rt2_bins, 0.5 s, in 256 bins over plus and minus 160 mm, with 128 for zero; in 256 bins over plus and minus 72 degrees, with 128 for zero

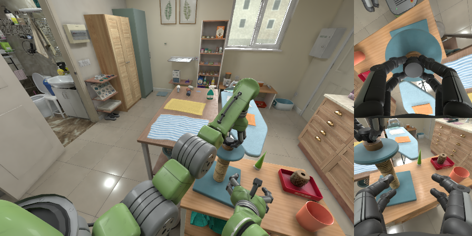R 459 -139 272, 83 -24 -50, -28 -96 0, 80, tips 19 -48 147, 18 48 146, -18 48 146, -18 -48 146. L 630 -60 330, 0 0 -100, 41 91 0, 22, tips 22 19 145, 18 -19 146, -18 -17 145, -18 20 145. Camera 119 27 766, 79 27 -56, 33 -95 0

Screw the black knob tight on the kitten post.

0 128 128 128 128 128 128 94 128 128 128 128 128 128 128 128 128 128 128 128 128 129 129 128 128 134 161 128 142 131 128 110 133 128 110 132 128 146 132
